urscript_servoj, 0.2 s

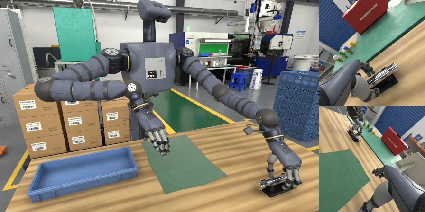R joints 61 61 -74 128 43 -67 55, 472 -190 954, 1 0 -100, 96 28 1, 96, tips 15 -12 123, 21 106 124, 4 106 125, -13 107 122, -28 104 102. L joints 56 10 -40 44 31 -53 11, 752 155 855, 1 0 -100, -99 16 -1, 42, tips 15 -18 124, 23 -75 125, 6 -75 125, -10 -40 66, -21 -39 60. Torso joints 731. Base. Camera 995 -463 1310, -83 46 -33, 49 87 0
servoj([1.0621, 1.0719, -1.2916, 2.2381, 0.7592, -1.1678, 0.9536]) # right
rq_move(0) # right
set_thumb([0.015, -0.012, 0.123]) # right
set_index([0.021, 0.106, 0.124]) # right
set_middle([0.004, 0.106, 0.125]) # right
set_ring([-0.013, 0.107, 0.122]) # right
set_little([-0.028, 0.104, 0.102]) # right
servoj([0.9854, 0.1766, -0.6952, 0.7603, 0.5412, -0.9315, 0.1883]) # left
rq_move(143) # left
set_thumb([0.015, -0.018, 0.124]) # left
set_index([0.023, -0.075, 0.125]) # left
set_middle([0.006, -0.075, 0.125]) # left
set_ring([-0.010, -0.040, 0.066]) # left
set_little([-0.021, -0.039, 0.060]) # left
set_torso([0.731])
set_base([0.000, 0.000, 0.0000])

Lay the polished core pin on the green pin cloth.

servoj([0.9828, 0.1792, -0.6951, 0.7657, 0.5408, -0.9333, 0.1900]) # left
rq_move(160) # left
set_thumb([0.015, -0.023, 0.124]) # left
set_index([0.023, -0.071, 0.125]) # left
set_middle([0.006, -0.071, 0.125]) # left
set_base([0.000, 0.000, 0.0001])
